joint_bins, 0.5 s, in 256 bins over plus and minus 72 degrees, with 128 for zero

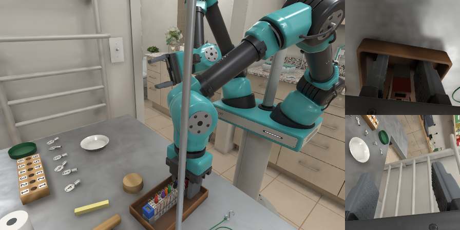R joints -17 31 130 -141 70 -108, 639 -102 227, 94 -28 -20, 13 -27 96, 70. L joints -11 54 79 -25 52 32, 747 155 20, 2 0 -100, -9 100 0, 36. Camera 1030 406 385, -61 -67 -43, -75 67 3

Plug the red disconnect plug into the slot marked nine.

128 128 128 128 128 128 190 125 122 124 131 138 125 97
